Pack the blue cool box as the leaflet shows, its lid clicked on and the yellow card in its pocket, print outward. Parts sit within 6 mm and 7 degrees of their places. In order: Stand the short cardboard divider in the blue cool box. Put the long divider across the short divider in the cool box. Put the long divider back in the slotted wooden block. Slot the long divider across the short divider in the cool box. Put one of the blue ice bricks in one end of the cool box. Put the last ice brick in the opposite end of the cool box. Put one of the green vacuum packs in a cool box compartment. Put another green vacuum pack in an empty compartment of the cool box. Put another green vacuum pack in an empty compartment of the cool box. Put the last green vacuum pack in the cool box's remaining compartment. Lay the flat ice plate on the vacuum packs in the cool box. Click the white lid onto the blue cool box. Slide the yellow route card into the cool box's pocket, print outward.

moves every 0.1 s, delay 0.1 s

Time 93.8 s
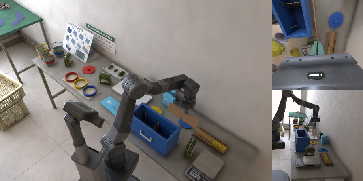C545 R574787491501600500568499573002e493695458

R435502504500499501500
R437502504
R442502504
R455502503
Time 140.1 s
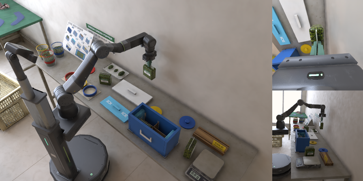C545 R524788613502600502573497568003e435725580

R497477441500499500500
R496489437
R496497436499498500500
R496499436
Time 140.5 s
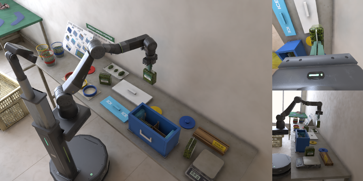C545 R523780586502600502572497570003e432716567

R497500436499499500500
R497501435499499501500
R497500435
R496500436500499500500
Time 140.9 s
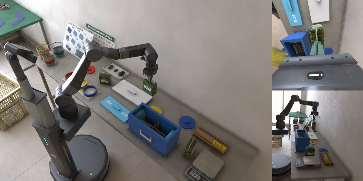C545 R523781558501600501570499571003e430711555

R496500436499498500500
R496500436
R496501438
R497500443500499500500
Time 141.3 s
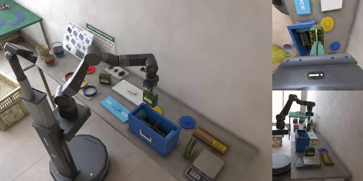C545 R522782529501600500569499573003e430710543

R498499456
R498499472
R498499487
hold
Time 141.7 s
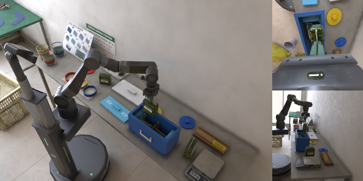C545 R522783512501600501568499573003e432711535

hold
hold
hold
hold
R499499502
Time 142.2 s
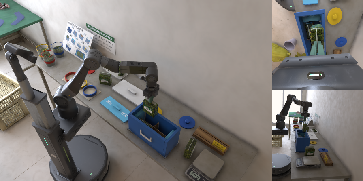C545 R522783512501600500568499573003e432711534

hold
hold
hold
R498507500499499500500
R498518500
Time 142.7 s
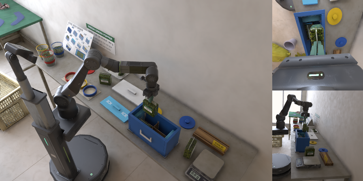C545 R522783512501600500568499573003e432711534

R499529501
R499535500
R498534500
R498531500
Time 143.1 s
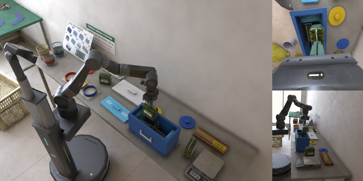C545 R522795512501600500568500574003e434713534

R498529500
R499528500
R499532500
R498536500
